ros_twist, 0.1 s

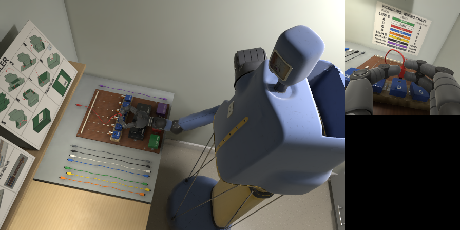R 660 -338 97, 98 -18 -6, -16 -96 23, 6, tips 0 -15 158, 15 13 160, -15 14 160. Base. Camera 493 590 1557, -9 -55 -83, -99 -2 12

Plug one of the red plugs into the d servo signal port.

twist: {linear: {x: -0.003, y: -0.005, z: -0.020}, angular: {x: 0.00, y: 0.00, z: 0.00}}
gripper: {position: 0.000}
thumb: {thumb_x: 0.000, thumb_y: 0.000, thumb_z: 0.000}
index: {index_x: 0.000, index_y: 0.000, index_z: 0.000}
middle: {middle_x: 0.000, middle_y: 0.000, middle_z: 0.000}
cmd_vel: {linear: {x: 0.000, y: 0.000}, angular: {z: 0.00}}
